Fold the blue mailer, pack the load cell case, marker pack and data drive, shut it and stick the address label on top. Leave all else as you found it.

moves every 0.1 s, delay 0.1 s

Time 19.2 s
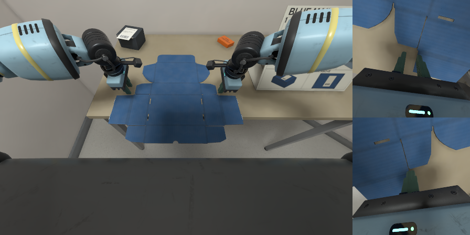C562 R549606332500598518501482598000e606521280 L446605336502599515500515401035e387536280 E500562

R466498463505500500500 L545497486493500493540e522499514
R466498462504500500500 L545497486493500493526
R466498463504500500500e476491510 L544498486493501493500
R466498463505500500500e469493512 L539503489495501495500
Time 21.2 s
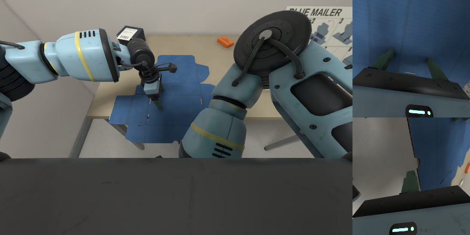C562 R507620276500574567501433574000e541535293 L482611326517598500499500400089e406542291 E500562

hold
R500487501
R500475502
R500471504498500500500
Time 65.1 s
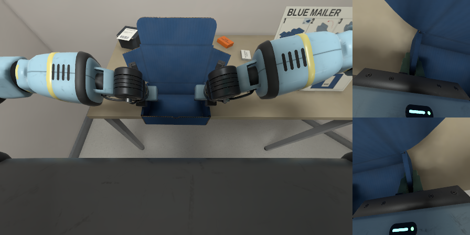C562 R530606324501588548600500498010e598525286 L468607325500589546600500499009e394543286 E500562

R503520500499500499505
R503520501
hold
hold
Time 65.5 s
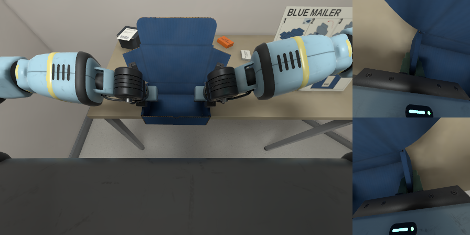C562 R530608323501589545600501498010e598526287 L468607325500589546600500499009e394543286 E500562

R503509502502499499512 L498505501
R503501502 L498502501
R502492503 L498501501
R501487503
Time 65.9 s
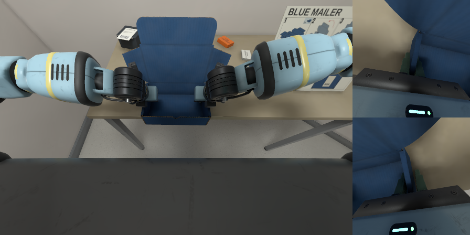C562 R530608323501590543600500498022e598525286 L468607324500589546600500499009e394542285 E500562

R500489501503499501500e502492497
hold
R500499501
hold
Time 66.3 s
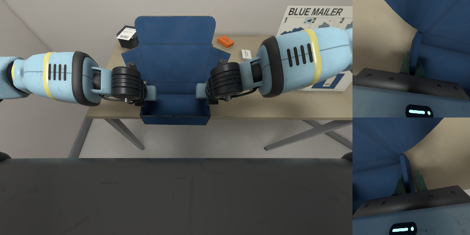C562 R531604323501589546600500498022e599523285 L467607324501589546600499498009e393542284 E500562

B501500500
B507502500
B518506500
B530510500
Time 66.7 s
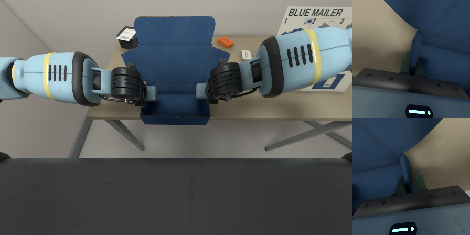C562 R531604324500588547600500499022e599523285 L467607324501588547600499498009e393543284 E500562

B542513500
B551515500
B556517500
B559519500
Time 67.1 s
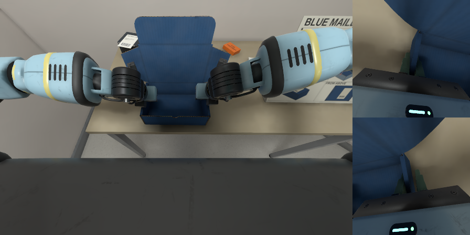C562 R531604323500588547600500499022e600523282 L467607324501589546600500498009e394542281 E500562

L500501500 B559519500
B556518500
B550516500
R500500499 L501501500501500500500 B541513500
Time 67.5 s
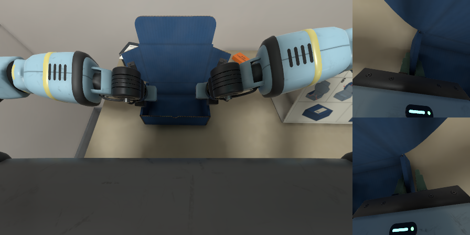C563 R531604323501588547600500499022e600523281 L468607324501589546600500498009e394542281 E500562

B531509500
L500501499 B519506500
hold
hold
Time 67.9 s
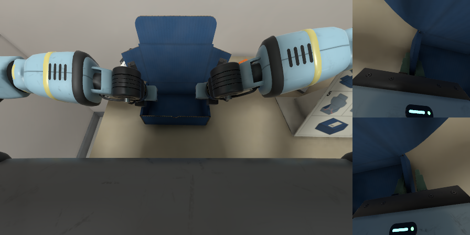C563 R531604323501589546600500499022e599523284 L468607324501589546600500498009e394542284 E500562

hold
hold
hold
hold
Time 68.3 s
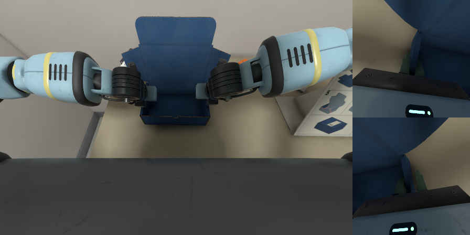C562 R531604323500588547600500499022e599523285 L467607324501589546600500498009e393542284 E500562

hold
R500500500500500500509 L500500500500500500521
hold
hold
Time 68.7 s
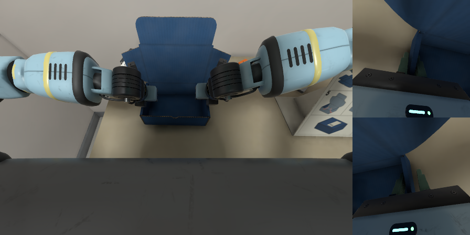C562 R531604323500588547600500499031e599523285 L467607324501589546600500498023e394542284 E500562

hold
R500496499 L500496500
R500481496 L500481497
R501466492 L499464494
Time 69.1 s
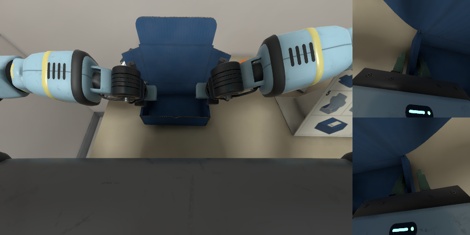C563 R531602323500588547600500499031e599522284 L467605323501589546600500498030e393542284 E500562

R504461485e510475487 L496458490
R507464479500499500500e512475484 L492460487500499500540e490476492
R510468477499495499500 L483465483500497500540
R513471477497491497500 L474471479500494501540
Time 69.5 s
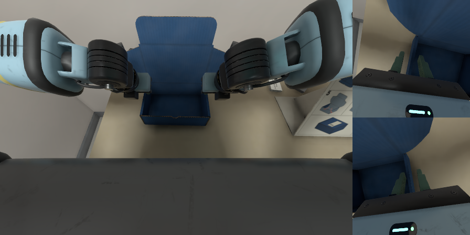C563 R533584314499588547600500502031e606511277 L463586317500589547600500500051e388531280 E500562

R513474479496488496500 L464480479500490501535
R512475481496485496500e523496480 L457486482500486500500
R513476482496483495500e524503481 L454489483499484500500
R514477481496483495500e523508482 L455489483499484500500
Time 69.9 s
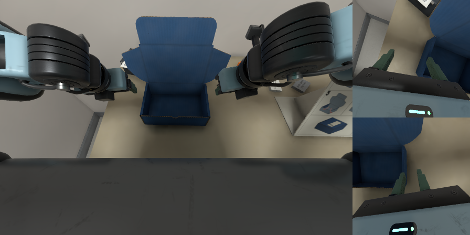C562 R539573305495591541597494524031e616509268 L446579309492589546598500518086e375528269 E500562

R514476481496484496500e520508482 L455489483500484501500
R513476481496484496500e518507483 L454488482500484501500
R513476482496484495500e517507485 L454488482500485500500
R513477482496484495500e513505486 L454489483500485500500
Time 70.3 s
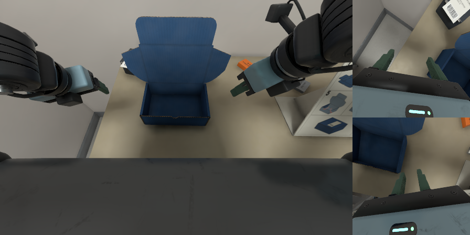C562 R544563298492593535589491545031e623511261 L429574302482588543592500538086e366528258 E500562

R513476481496484496500e512506487 L454489483500484501500
R513476481496484496500e510503487 L455488483500484501500
R514477482496484495500e508500488 L455488483500484501500
R512478484496485495500 L454488483500484501500
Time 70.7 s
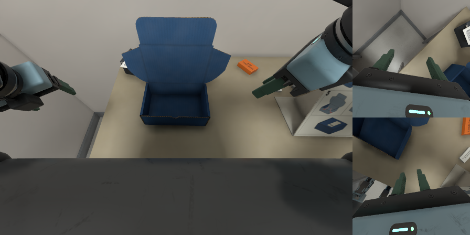C562 R551552288490596527572488568031e629513254 L406568293471588537579500561086e356531235 E500562

R507487490 L455488483500484500500
R502496497499498499500 L459490484500486500500
L476494491500492501500
hold
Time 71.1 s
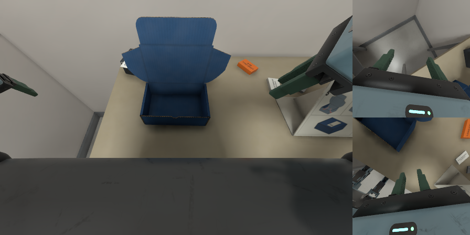C562 R553548286491597524567488574031e630513252 L390564287465588532566499575086e353536222 E500562

L500500501
hold
hold
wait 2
R500500499
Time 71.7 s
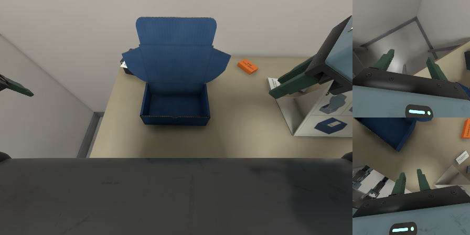C562 R553548286491597524567488573031e630513252 L390564287465588531566500575086e353535222 E500562

hold
hold
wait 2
B500498499
B500496499
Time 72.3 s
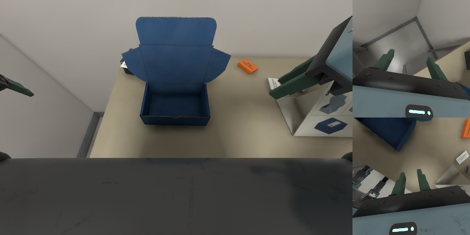C562 R553548285491597524567488573031e630513252 L390564287465588531566500575086e353535222 E500562

B501494498
B501491496
B502488495
B502486495
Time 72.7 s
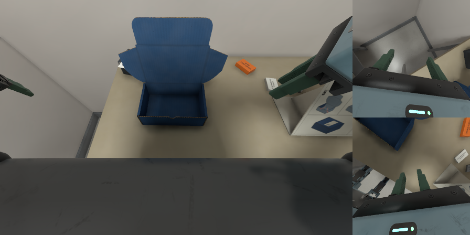C562 R553548285491597524567488573031e630513252 L390564287465588531566500575086e353535222 E500562

L501499500 B503484494
B503482493
R500500500 B503480492
B504477491
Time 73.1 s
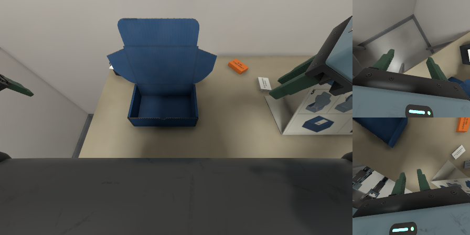C563 R553548285491597524567488573031e631513252 L390564287465588531566500575086e354535223 E500562

B504475490
B504473489
B504471488
B505470488
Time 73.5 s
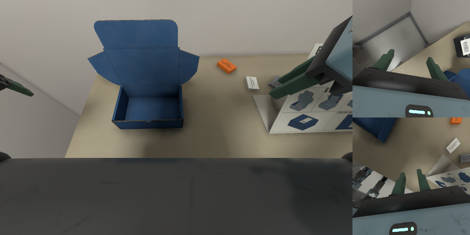C563 R553548285491597524567488573031e630513252 L390564287465588531566500575086e353535222 E500562

B505468488
B505467487
B506465486
B506464485
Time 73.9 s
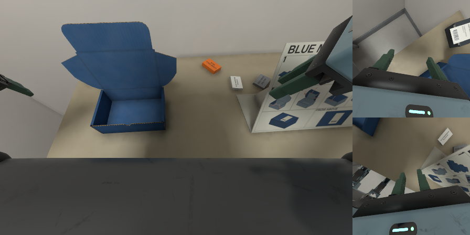C563 R553548285491597524567488573031e632513252 L390564287465588531566500575086e355535223 E500562

B506463485
B506463485
B506462485
B506461485
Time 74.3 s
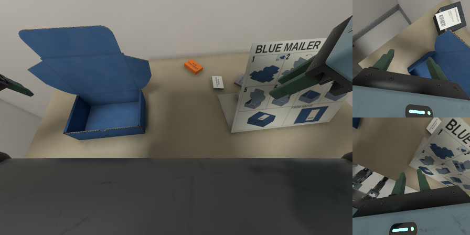C562 R553548285491597524567488573031e630513252 L390564287465588531566500575086e353535222 E500562

B506460485
B506460484
B506460484
B506460484
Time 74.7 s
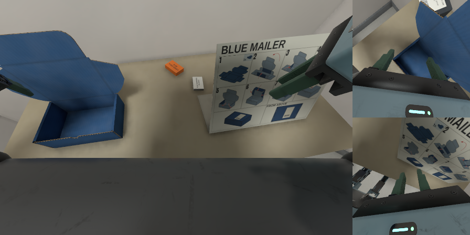C563 R553548285491597524567488573031e630513252 L390564287465588531566500575086e353535222 E500562

B506460484
B506461484
B506462485
B506462485
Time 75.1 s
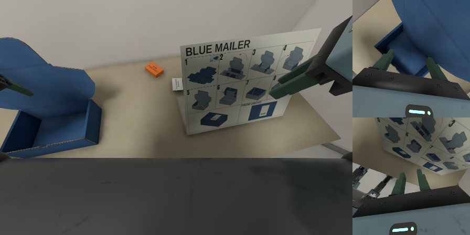C563 R553548285491597524567488573031e630513252 L390564287464588531566500575086e353535222 E500562

B506462485
B505464486
B505465486
B505466487
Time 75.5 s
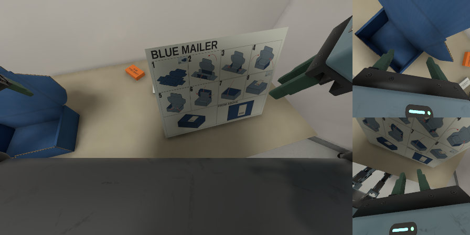C563 R553548285491597524567488573031e630513252 L390564287464588531566500575086e353535222 E500562

B505468487
B505469488
B505471488
B505473489
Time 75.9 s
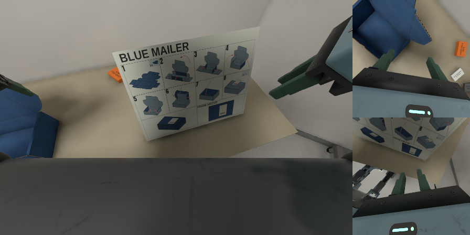C563 R553548285491597524567488573031e630513252 L390564287464588531566500575086e353535222 E500562

B504475490
B504477491
B503479492
B503481493
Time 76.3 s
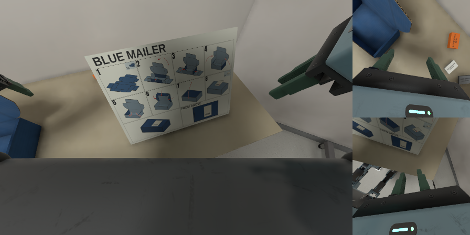C562 R553548285491597524567488573031e630513252 L390564287464588531566500575086e353535222 E500562

B503483493
B502485494
B502488495
B502491496
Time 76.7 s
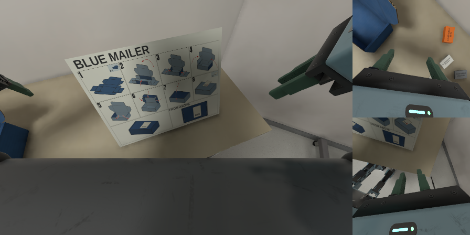C563 R553548285491597524567488573031e630513252 L390564287464588531566500575086e353535222 E500562

B501493497
B501495499
hold
hold
